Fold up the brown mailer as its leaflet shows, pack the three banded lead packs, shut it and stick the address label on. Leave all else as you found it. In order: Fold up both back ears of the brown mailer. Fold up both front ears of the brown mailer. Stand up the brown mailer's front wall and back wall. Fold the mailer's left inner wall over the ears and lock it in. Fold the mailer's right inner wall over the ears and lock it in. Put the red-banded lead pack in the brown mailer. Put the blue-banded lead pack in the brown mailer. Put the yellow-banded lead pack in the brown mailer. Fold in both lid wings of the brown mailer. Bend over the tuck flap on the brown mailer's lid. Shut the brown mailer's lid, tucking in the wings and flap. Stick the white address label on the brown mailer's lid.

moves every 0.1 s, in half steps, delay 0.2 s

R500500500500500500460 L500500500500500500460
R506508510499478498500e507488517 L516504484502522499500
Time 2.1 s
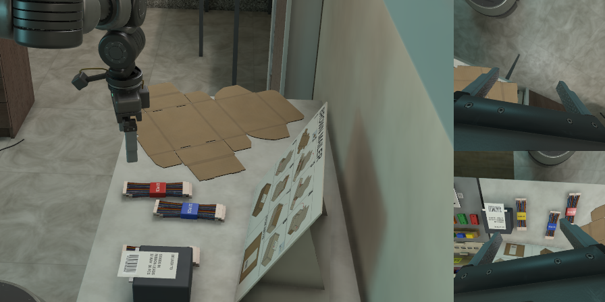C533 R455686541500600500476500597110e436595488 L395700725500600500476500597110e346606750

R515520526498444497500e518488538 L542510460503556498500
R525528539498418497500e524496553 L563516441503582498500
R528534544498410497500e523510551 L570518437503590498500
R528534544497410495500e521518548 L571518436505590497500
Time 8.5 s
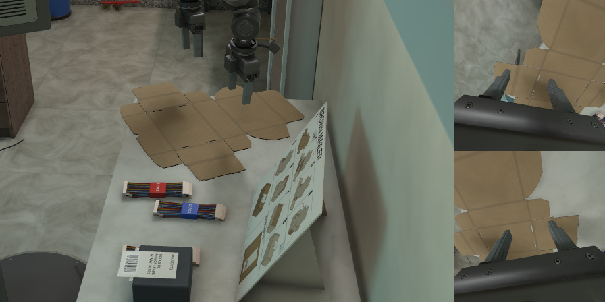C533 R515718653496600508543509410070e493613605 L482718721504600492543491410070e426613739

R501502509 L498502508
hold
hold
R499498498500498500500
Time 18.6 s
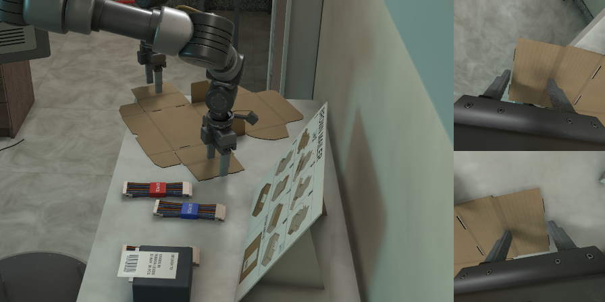C533 R501751618497600506542506409070e493640569 L451751727502600494542494410070e412641759

R491504517 L507500484
R491502517 L508500486
R492500514
R492492514499500498500 L506492490503502501500
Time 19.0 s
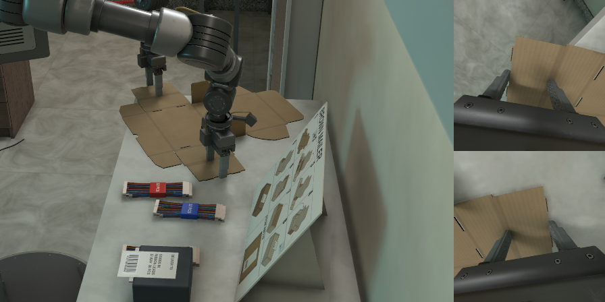C533 R500752619498600504542504409072e493642571 L451752726502600495542494410071e412643758

R492484514494500497500 L506482490509502504500
R494474517484500493500 L507472484516500507500
R491468521479500491500 L510468481522500510500
R488464528475498489500 L511466475525500511500
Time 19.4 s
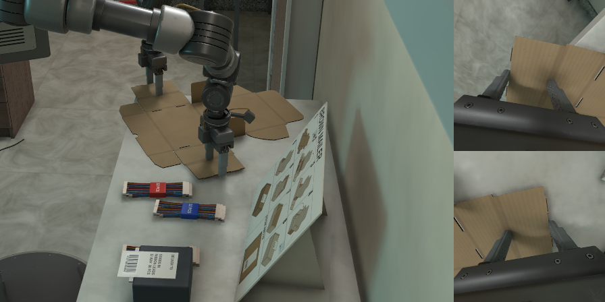C533 R500751619501600499541499409072e493641573 L451751726499600501542501409072e415642756

R486466531475498489500 L514468471526500513500
R484470537474498487500 L518470467526500513500
R487476533480500489500 L515476470522502510500
R502484499509500504500e509480476 L501484502493502495500
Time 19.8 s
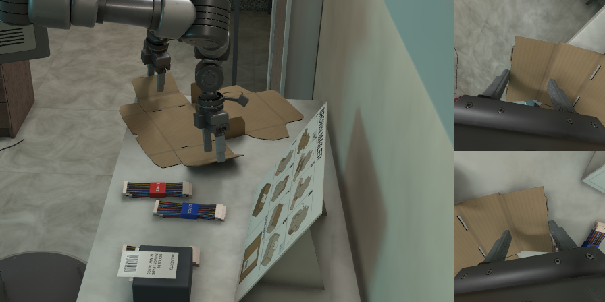C533 R499744622509597479541477411072e493638588 L452744723490597520541522412072e425638744

R511490463539500519500 L479490531462502483500
R474484451551500524500 L444484511449500476500e388478657
R415474468546498520500 L419476456455500478500e398486619
R374480494530498513500 L415480408470500485500
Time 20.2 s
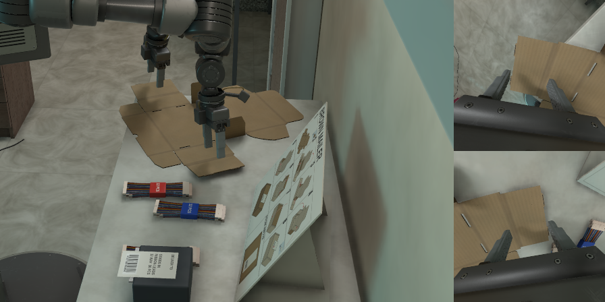C533 R499741620505599487541486410070e493634587 L451741725494599513541514410070e424635746

R367494514516500507500 L427492390484500493500
R384508544507500505500 L458508383492500498500
R407514558 L485516391
R443512545 L497512428
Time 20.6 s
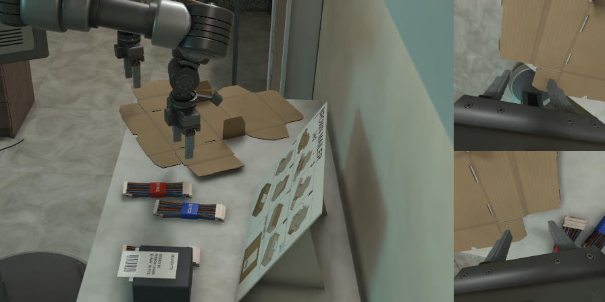C533 R475738620498600505542505409070e494635567 L435738707503600495542494409070e413635760

R474504519
L497498495
hold
hold
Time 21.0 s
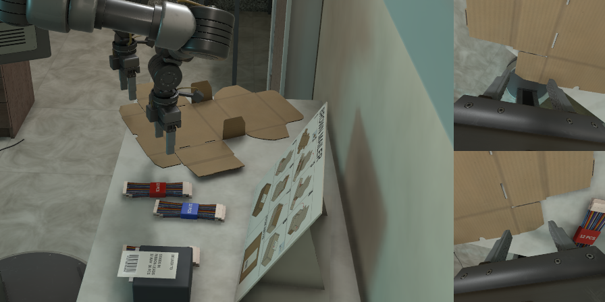C533 R466740627497600506542507410070e493640576 L434740695503600494542493409070e419640751

R502522499 L501524502
R500544500e494526506 L500544500
R499548498 L499548498
R500538500 L501538497
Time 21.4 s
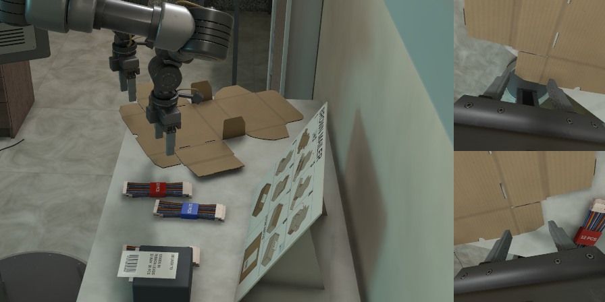C533 R466742627497600506542507410070e493640576 L434742695502600494542493409070e419641751

R498532501 L501532497
R498530501 L501530497
R498522501 L501520497e504508491
R499514503 L501512497e505502493
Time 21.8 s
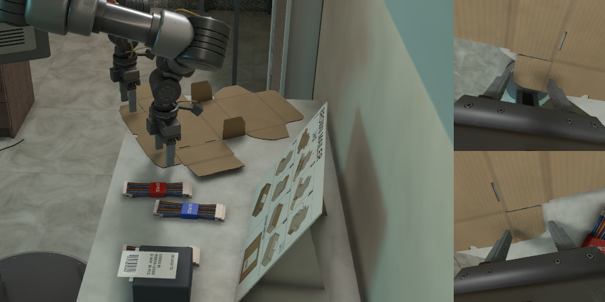C533 R466750627497600506542507410070e492646577 L434750694503600494542493409070e418648749

R496506509 L504504491
R493504516 L506502487
L506500490
R494500513
